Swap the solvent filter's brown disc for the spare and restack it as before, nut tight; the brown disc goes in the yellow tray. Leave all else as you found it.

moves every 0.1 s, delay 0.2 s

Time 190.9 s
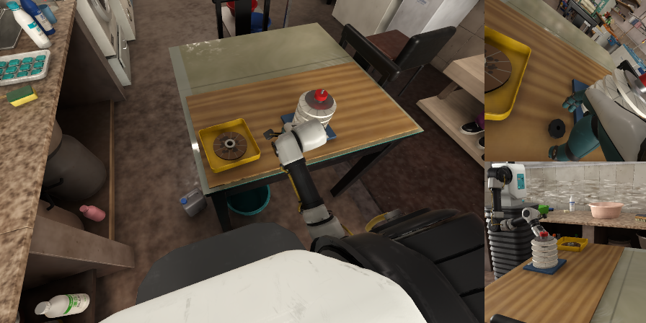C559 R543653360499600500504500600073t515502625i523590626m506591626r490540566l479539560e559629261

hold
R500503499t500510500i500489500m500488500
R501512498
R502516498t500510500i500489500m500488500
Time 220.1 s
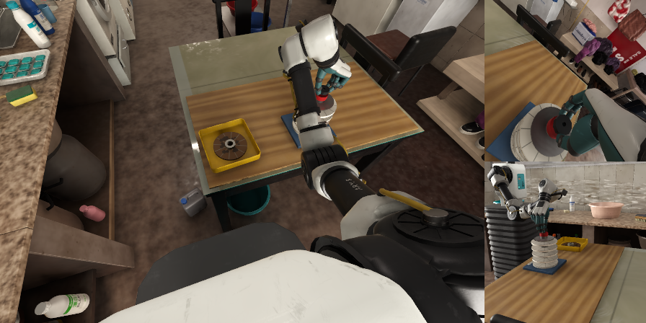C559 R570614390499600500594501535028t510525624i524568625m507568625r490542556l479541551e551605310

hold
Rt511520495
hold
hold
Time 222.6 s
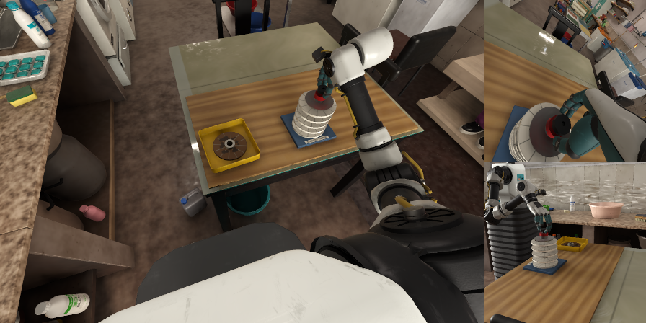C559 R570614390500600500504500600042t514518624i524575626m507575625r490540566l479539560e585603296

Rt500502500i500498500m500498500
Rt501509498i499496498m499498498r500500499l500500499
Rt502522493i498490496m499492495r500500497l500500497
Rt503533488i498484495m499485494
R499497499500502500500i498484495r500500497
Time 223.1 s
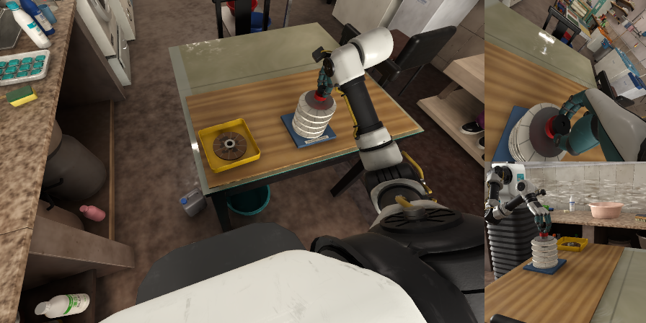C559 R570614390500600500504500600032t515523625i524570626m506570626r490540566l479539560e585603296

R499496499500507500500t503532488i498482495m500486495r500500497l501501498
R498496499500512500500l501501498
R498497499500514500500r500500497l501501498
R498497499500514500500r500500497l500500498
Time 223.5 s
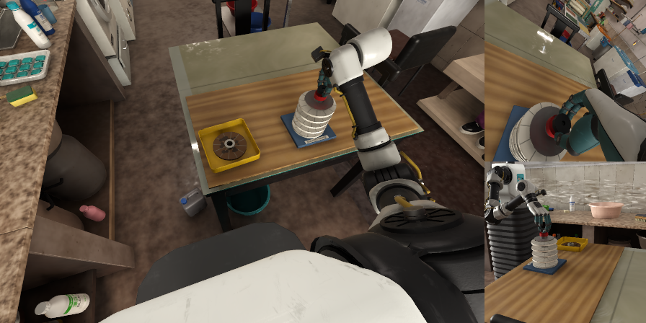C559 R570614390500600500508500600028t515526624i525569625m506568624r490540562l479539557e583604296

R499497499500514500500
R499497499500514499500t509532488m499486495r500501497l500500498
R500497499500514499500
R500497499500514500500t512531489i496485495l500501498
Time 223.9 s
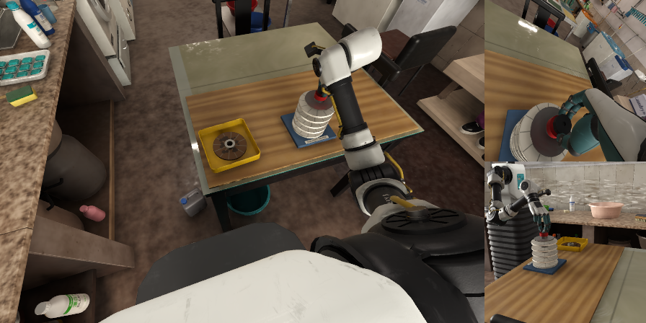C559 R570614390500600500524500597027t510526624i525568625m506568625r490540560l479540554e576607298

R500497499500514500500
R500497499500512499500t514529489m500487495r499501499
R499497499500509499500t514529490m500488496l500501499
R499497499500507500500t515529490i497486496
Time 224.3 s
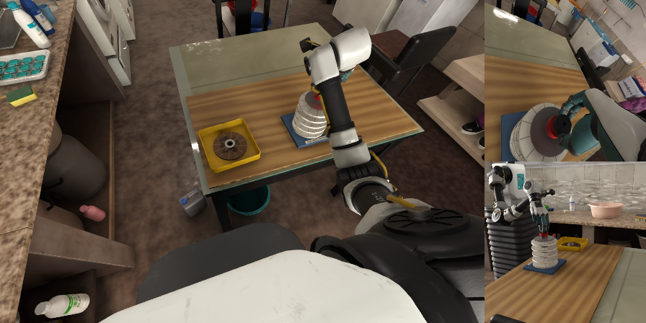C559 R570614390500600500544500590026t508526623i525567625m506567625r490541557l479541552e570609300

R499497499500506500500r500501499
R500497499500505500500t516528490
R499497499500505500500
R499497499500505500500t517527491m499489496
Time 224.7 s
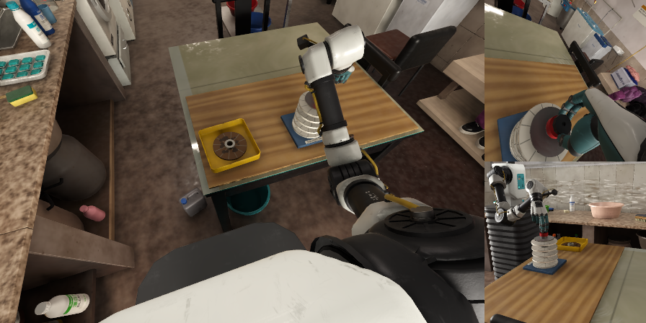C559 R570614390500600500553500585026t509526624i525567625m506567625r490542556l478542551e566609302

R499497499500506500500
R499497499500506500500i496487496m499490496
R499497499500506500500t517527491
R498497500500505500500
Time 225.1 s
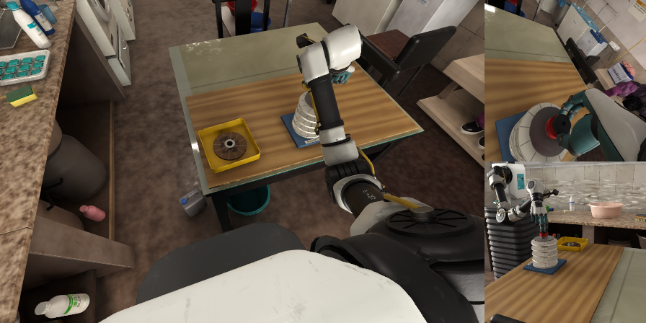C559 R570614390500600500558500582026t510526624i525567625m506567625r490543556l478542551e564609302

R499497500500505500500
R499497499500506500500t518528490i498486496
R499498499500499500500
hold
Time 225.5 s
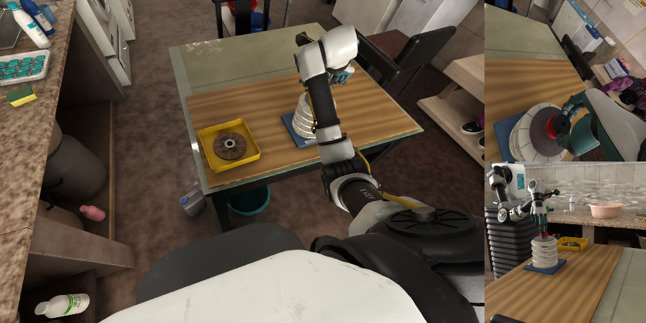C559 R570614390500600500562500578026t510526624i524568625m505566624r490543556l478542551e562609303

hold
Ri497485495m500492497
hold
R499498499500500500500
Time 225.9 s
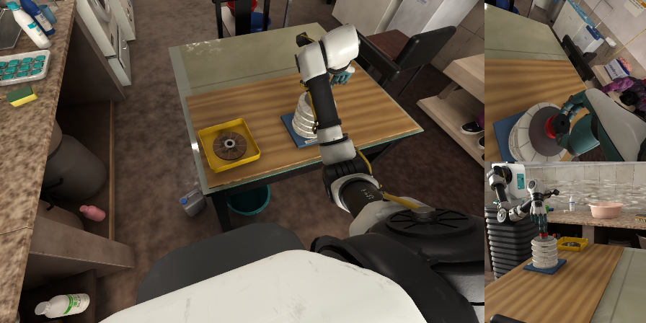C559 R570614390500600500561500579026t512525624i524568625m505566624r490543556l478542551e563609303

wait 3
Rt512520494i497489497m500494498
Rt504506499i499497499m500498499
Rt500499500i500501500m500501500
Rt500497500i500503500m500503500
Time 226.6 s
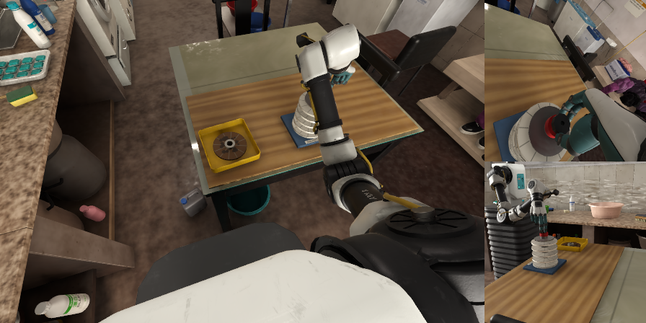C559 R570614389500600500560500580027t513525624i524568625m505566624r490543556l478542551e564609303

Rt501494500i500505500m500506500
Rt503482500i500519500m500520501r500497503l500499501
Rt503480500i500517500r500498506l501498505
Rt502487500i499512500m501513500r500499505l500498504
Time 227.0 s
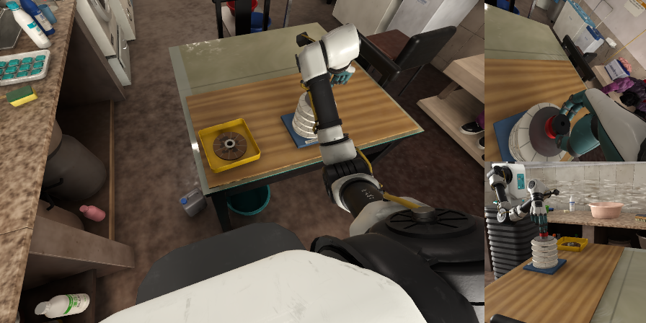C559 R570614390500600500561500579033t512522624i524571625m505569624r490543556l478542551e564609303

Rt501497500i499503500m501504500r500500503l501498506
Rr500500502
R499496499r500500502l501500504
R499485499500501500500r500500502l500500502
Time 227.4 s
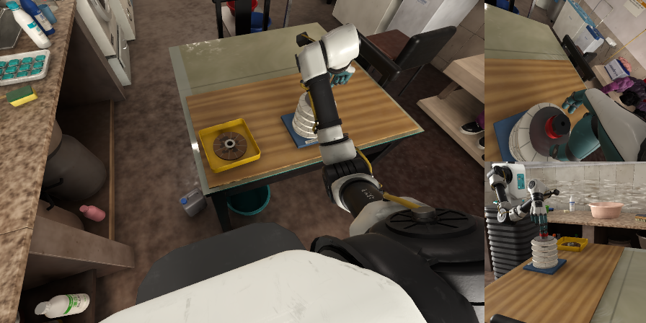C559 R570614390500600500561500579068t515505624i524588625m506587625r490541561l478540556e564609303

R501473500r500500502
R510463501r500500502
R521460502r500500502
R531461503
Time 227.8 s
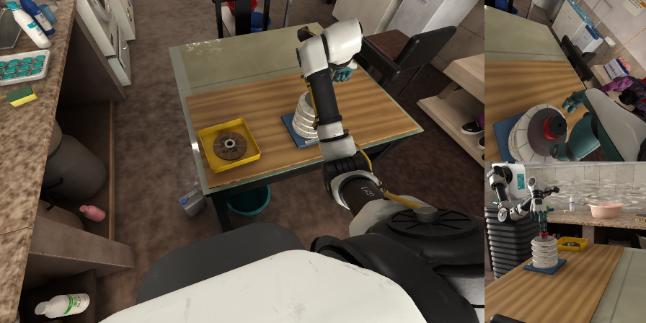C559 R571609390500600500562500579066t515506624i524588626m506587625r490540564l479539559e563607305

R534467503
R530474502
R522480502
R510488501
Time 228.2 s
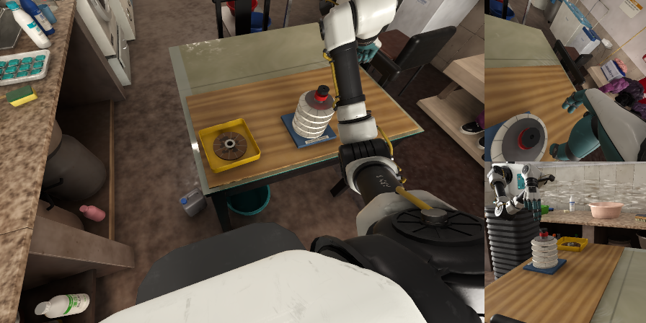C559 R582595391500600500562500579066t515506624i524588626m506587625r490540566l478539559e572598310

hold
hold
hold
hold
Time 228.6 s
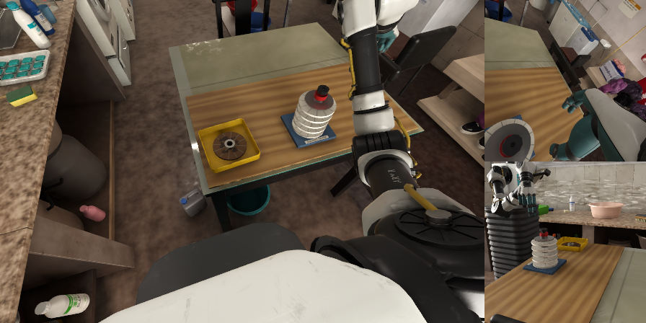C559 R587590392500600500562500579066t515506624i524588626m506587625r490540566l478539559e576593312

hold
R499498498
hold
hold
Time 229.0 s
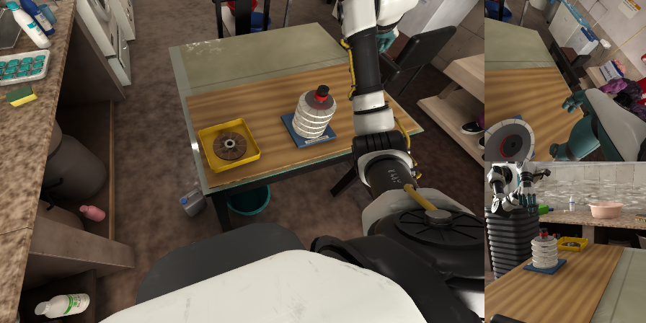C559 R587590392500600500562500579066t515506624i524588626m506587625r490540566l478539559e576593311

hold
hold
hold
hold
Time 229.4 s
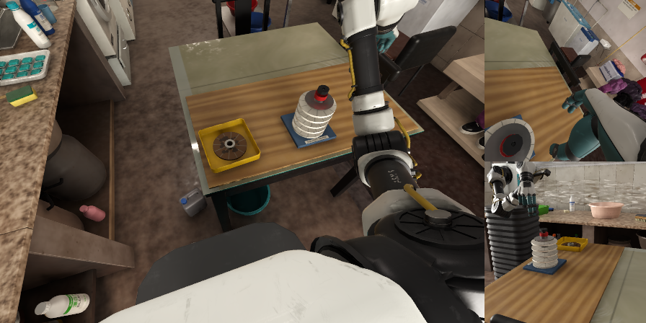C559 R587590392500600500562500579066t515506624i524588626m506587625r490540566l478539559e576593311

done
